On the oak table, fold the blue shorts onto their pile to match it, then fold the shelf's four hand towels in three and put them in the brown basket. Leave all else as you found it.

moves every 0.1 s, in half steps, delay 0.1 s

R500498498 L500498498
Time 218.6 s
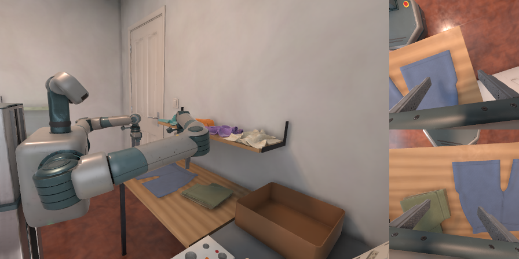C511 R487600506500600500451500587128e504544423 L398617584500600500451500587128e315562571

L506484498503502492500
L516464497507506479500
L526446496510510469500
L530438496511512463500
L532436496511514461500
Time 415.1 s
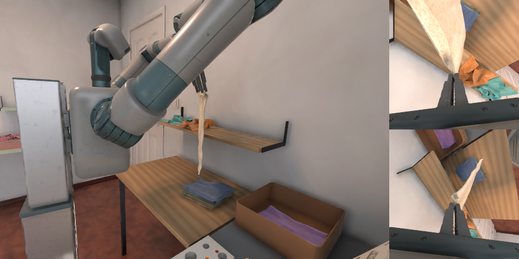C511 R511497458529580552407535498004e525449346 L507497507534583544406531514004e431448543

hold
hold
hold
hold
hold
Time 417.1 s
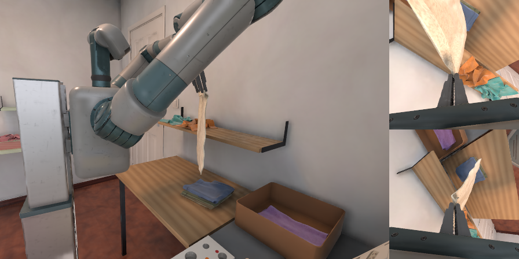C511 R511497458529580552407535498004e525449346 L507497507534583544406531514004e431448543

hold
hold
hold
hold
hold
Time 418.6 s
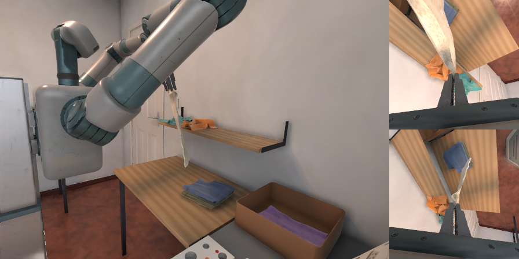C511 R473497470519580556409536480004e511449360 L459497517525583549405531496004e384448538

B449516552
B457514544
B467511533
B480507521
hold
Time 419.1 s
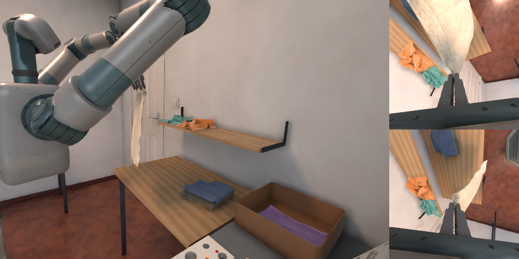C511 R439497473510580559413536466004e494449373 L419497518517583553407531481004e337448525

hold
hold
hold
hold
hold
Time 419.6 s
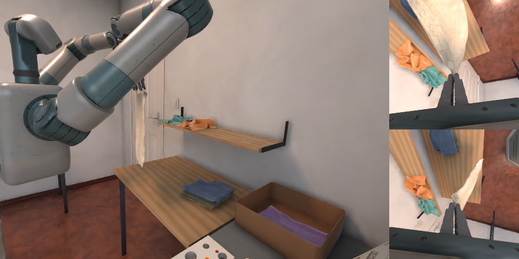C511 R440498474509581559413535465004e493450374 L419498518516583553407530480004e334448524

hold
hold
hold
hold
hold
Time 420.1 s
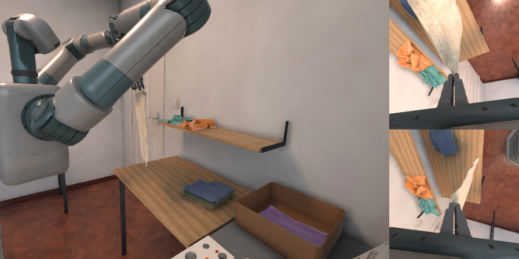C511 R440497473509580559413535465004e492449374 L419497518516583553407531480004e334448524

hold
hold
hold
hold
hold
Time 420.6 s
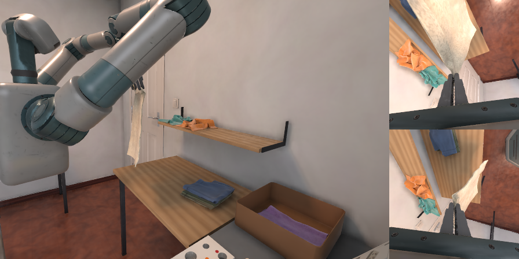C511 R440497473509580559413536465004e492449374 L418497518516583553407531480004e334448524

hold
hold
hold
hold
hold
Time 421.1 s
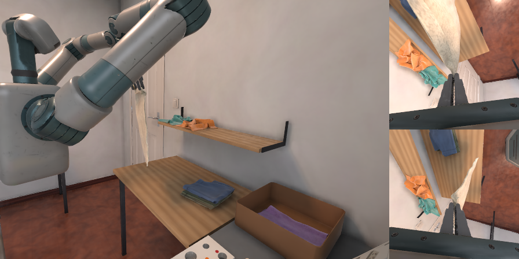C511 R440497473509580559413536465004e492449374 L418497518516583553407531480004e334448524

hold
hold
hold
hold
hold
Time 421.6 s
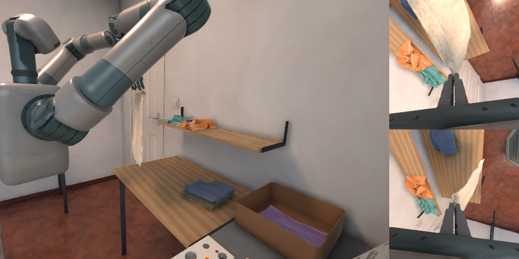C511 R440497473509580559413536465004e492449374 L418497518516583553407531480004e334448524

hold
hold
hold
hold
hold
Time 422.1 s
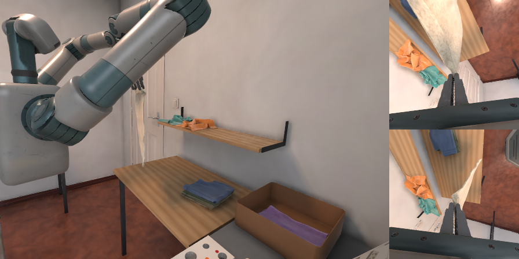C511 R440497473509580559413536465004e492449374 L418497518516583553407531480004e334448524

hold
hold
hold
hold
hold
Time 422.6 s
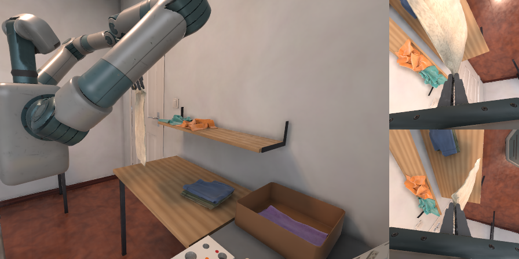C511 R440497473509580559413536465004e492449374 L418497518516583553407531480004e334448524

hold
hold
hold
hold
R501518510494496496500 L492518507496496496500
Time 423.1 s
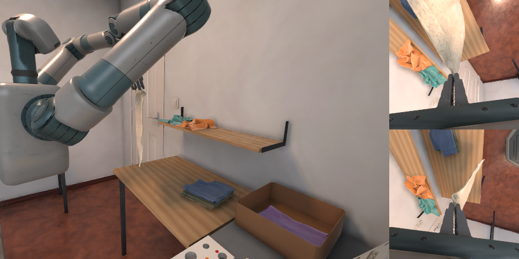C511 R440497473509580559413536465004e492449374 L418497518516583553407531480004e334448524

R504536522489492491500 L489536513489492493500
R504550532485490487500 L487552519485490489500
R505554536485490487500 L487556521485490487500
R506554532485490487500 L485556517485488487500
R510554527485490487500e496506556 L487554511485488487500
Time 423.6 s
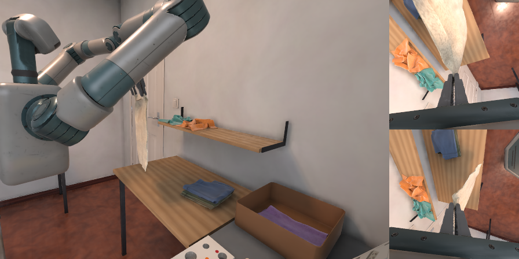C511 R441506479511585552418538457004e492450382 L417506521518586547410534473004e331453529

R512554523485490489500e500508550 L489554509487490489500
R512556521487490491500 L493554509489490493500
R514556523492490495500 L495556510492490497500
R514556523494492498500 L497558512494490498500
R516556523496492500500 L499558512494492500500
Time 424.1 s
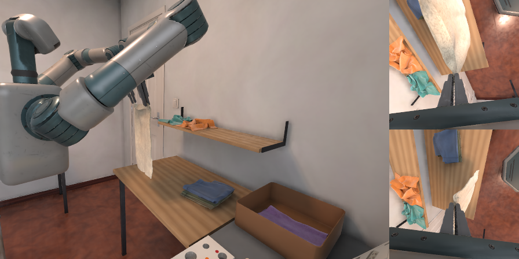C511 R444518484514588545424538448004e493452392 L415518524520589542415537463004e327460535

R514556521496492500500 L503556512496492502500
R514556521496492500500 L505556512496492502500e517524515
R515556519496492502500 L509556513496492502500e519524513
R517558519496492502500e520534523 L511556513496492500500
R517554515496494500500e518534521 L511554511496492500500
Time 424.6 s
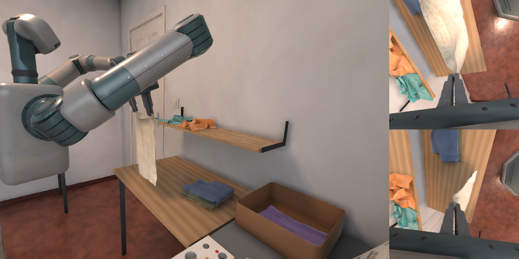C511 R447530489510590542426536443004e497459398 L416530527516590540416534457004e330466539

R513538511496496500500e511522515 L509538507
hold
R500504500500498500500
hold
hold
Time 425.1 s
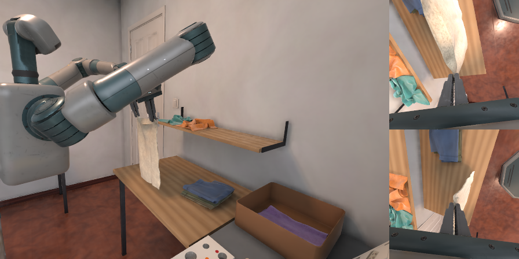C511 R450537491509591541427534440004e499463401 L418537529515591539418534454004e332470540

L498498498
hold
hold
hold
hold
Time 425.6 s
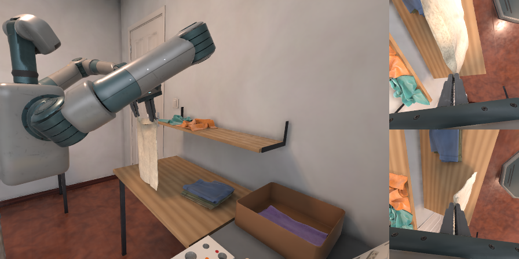C511 R450537491509591541428534440004e499463400 L418537529515591539418534454004e332470540

hold
hold
hold
hold
hold
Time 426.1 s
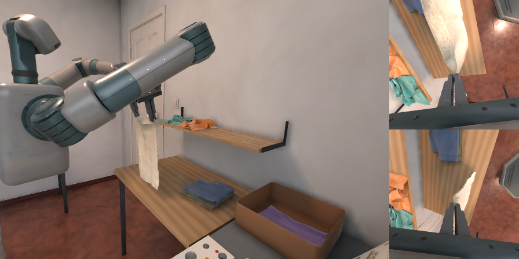C511 R450537491509591541428534440004e499463400 L418537529515591539418534454004e332470540

hold
hold
hold
hold
hold
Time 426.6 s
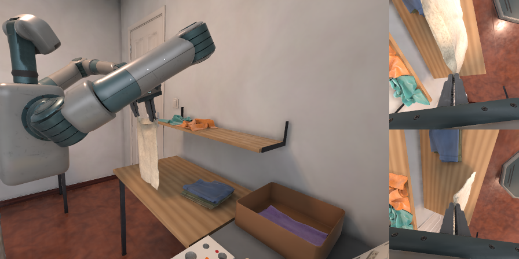C511 R450537491509591541428534440004e499463400 L418537529515591539418534454004e332470540

hold
hold
hold
hold
hold
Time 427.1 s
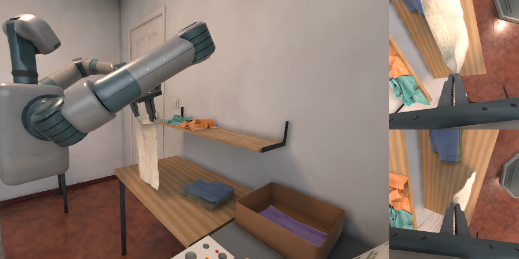C511 R450537491509591541428534440004e499463400 L418537529515591539418534454004e332470540

hold
hold
hold
hold
R496518506 L496512506500498500500
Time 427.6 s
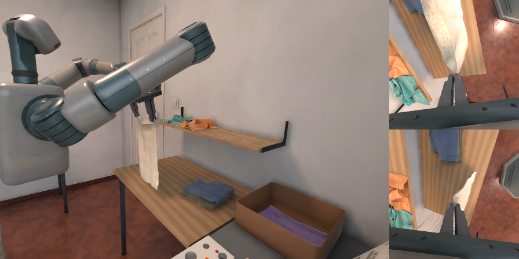C511 R450537491509591541428534440004e499463400 L418537529515591539418534454004e332470540

R493538517 L495526516500496500500
R496552522 L496534522500494500500
R500550526 L500536526
R512542525 L512532525500496498500
R522534526 L524530526
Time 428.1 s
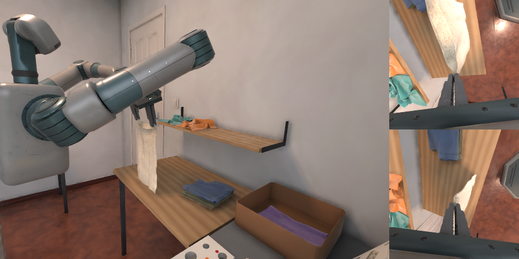C511 R449545495509591541427534440004e500466406 L418543533514591539419533452004e332473542

R534528530 L534526530
R543526533e513526511 L543524533
R547522537 L545520537
R545518535 L545518537
R545516535 L545516537
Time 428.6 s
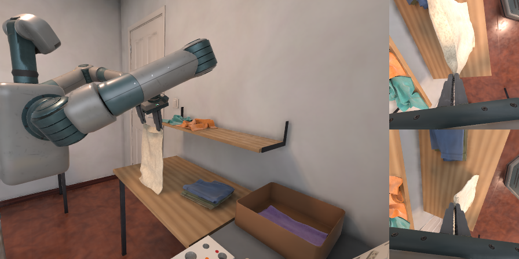C511 R457551502509591541427534440004e502472409 L426548540514591539419534451004e337478544

R543514535 L543514537
R543514537 L545514537e534516500
R543514537 L545514537
R543516535 L543516535
R543518533 L541518533
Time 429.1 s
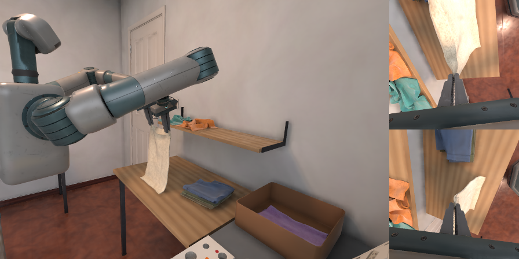C511 R467555510509591541427534440004e504477411 L436552548514591539419534451004e344481544

R540520531 L539520533
R538524531502500498500e501522518 L538524531502500498500
R536526531 L536528531
R536530531502500498500 L536530529
R534532530502500498500 L534532532502500498500
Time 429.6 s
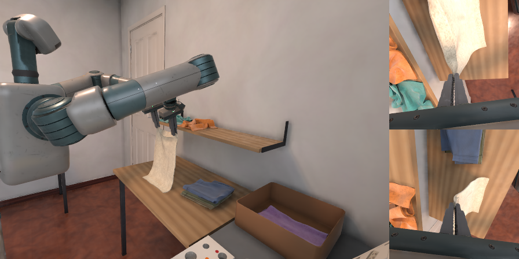C511 R476560517509591541428535440004e505482413 L444557555515591540419534452004e350486544

R534534530 L536534531e534528498
R534538528502500498500 L534538530502500498500
R534538528 L534540528
R532542526502500498500 L532540526502500496500
R532542528 L532544526
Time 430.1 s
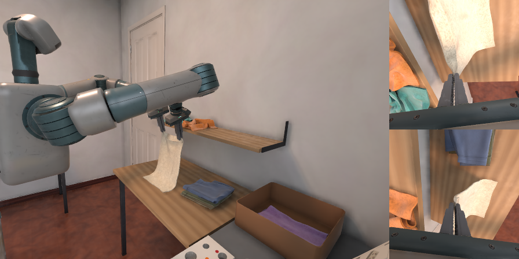C511 R484568524510590542428535441004e506488417 L452565561515590540420535452004e357492544

R532546526502500498500 L530546528504500496500
R528544524e500534522 L528546526
R519532515502500498500e499524516 L519530517
R509514507e497510512 L509514507
hold
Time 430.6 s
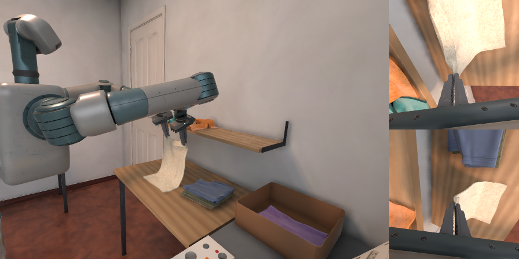C511 R490577529511590543428537441004e507495421 L458575567517590541420537453004e362499543

hold
hold
hold
hold
hold
